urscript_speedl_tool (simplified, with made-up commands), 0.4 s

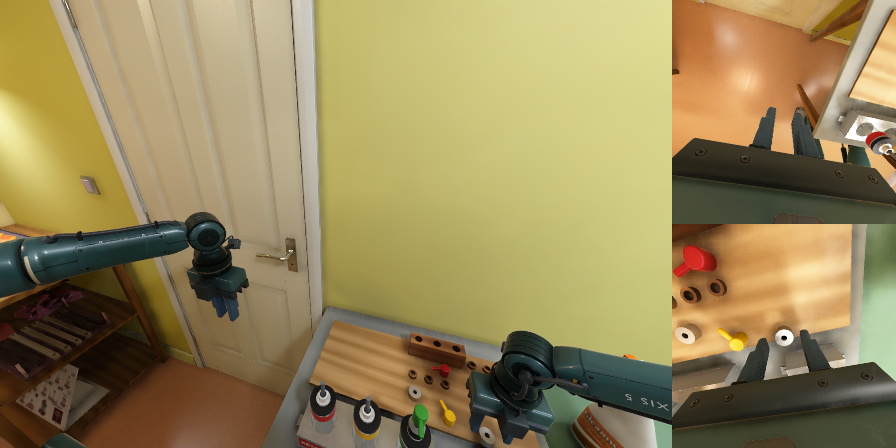R 299 543 227, 0 100 0, 95 0 -32, 44. L -247 398 379, 0 100 1, 95 0 -31, 24. Base. Camera 588, 0 42 91, 100 0 0

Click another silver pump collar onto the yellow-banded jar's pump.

right: speedl(in_tool([-0.001, -0.001, 0.048, 0.00, 0.00, 0.00]), a=5)
right: rq_move(227)
left: speedl(in_tool([0.000, 0.000, 0.000, 0.00, 0.00, 0.00]), a=5)
left: rq_move(200)
set_base([0.000, 0.000, 0.000])
